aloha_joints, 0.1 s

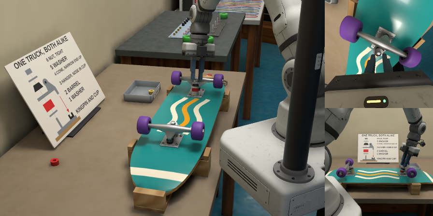R joints -2 35 102 13 54 3, 556 55 966, -19 17 -97, -19 -97 -13, 18. Torso joints 553. Base. Camera -651 718 1489, 83 -36 -43, -41 -91 -3
[-0.031, 0.611, 1.787, 0.220, 0.945, 0.059, 0.16, 0.553, 0.000, 0.000, 0.000]

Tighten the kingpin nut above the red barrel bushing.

[-0.026, 0.608, 1.794, 0.215, 0.936, -0.385, 0.16, 0.553, 0.000, 0.000, 0.000]
